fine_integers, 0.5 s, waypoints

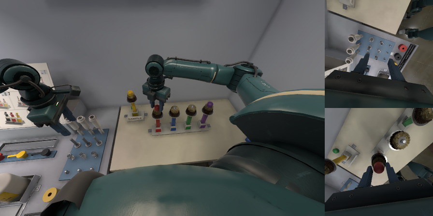R 443 -222 206, 0 0 -100, -88 -47 0, 37. L 486 119 259, 0 0 -100, -94 34 0, 54. Base. Head -31 47. Camera 97 -41 618, 58 -35 -73, -52 -85 0
44340,-22223,20597,-26924,16146,-32,3690,48559,11948,25917,-17991,25722,-48,5385,0,0,0,-5473,8220

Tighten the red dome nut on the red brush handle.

44391,-22311,20478,-29339,11179,-23,3690,48550,11915,25933,-17990,25720,-48,5385,11,-8,0,-5472,8218
